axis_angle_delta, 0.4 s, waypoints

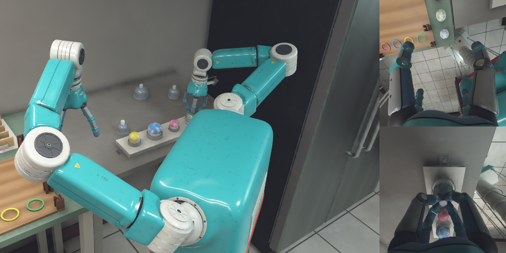R 234 -496 81, 6 4 -100, -22 98 3, 9, tips 0 -9 122, 10 0 121, 0 13 123, -11 0 122. L 410 78 301, 0 0 -100, 0 -100 0, 126, tips 0 73 123, 73 0 123, 0 -73 123, -73 0 123. Base. Camera -163 941 1023, 22 -79 -57, -94 -33 10

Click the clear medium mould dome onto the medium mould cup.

right position: 0.0 -0.1 -0.1; rotation: 0.48 0.88 0.00 0.7; gripper: 0.0; thumb: 0.0 2.0 -1.3; index: -2.8 0.0 -2.1; middle: 0.0 -3.1 -2.3; ring: 3.0 0.1 -2.2
left position: 0.2 -0.2 0.0; rotation: 0.92 0.40 0.02 0.2
base: 0.0 0.0 0.0
